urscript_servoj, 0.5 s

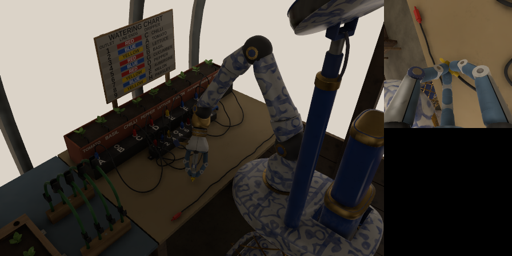R joints 11 29 24 127 33 43 39, 345 187 54, -28 50 -82, 49 -66 -57, 5, tips 0 -7 144, 12 5 145, -10 4 146. Torso joints 490. Base. Camera -322 887 1037, 55 -57 -62, -73 -68 -1
servoj([0.2005, 0.5010, 0.4268, 2.2192, 0.5731, 0.7426, 0.6773])
rq_move(247)
set_thumb([0.000, -0.007, 0.144])
set_index([0.012, 0.005, 0.145])
set_middle([-0.010, 0.004, 0.146])
set_torso([0.490])
set_base([0.000, 0.000, 0.0000])

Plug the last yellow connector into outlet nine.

servoj([0.3366, 0.1256, 0.3872, 2.2803, 0.4648, 0.7135, 0.4101])
rq_move(255)
set_thumb([0.000, -0.002, 0.142])
set_index([0.000, 0.000, 0.139])
set_middle([0.001, 0.000, 0.139])
set_base([0.000, 0.000, -0.0003])
